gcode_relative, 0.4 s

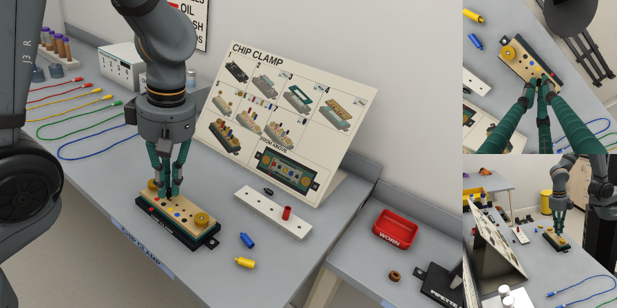R 274 -347 73, 0 1 -100, -44 90 1, 15. Base. Camera -195 -233 502, 72 -39 -57, -40 -91 10

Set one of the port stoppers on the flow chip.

G91 G1 X0.9 Y-0.5 Z-0.1 A-4.2 B-1.9 C0.1 S11.5
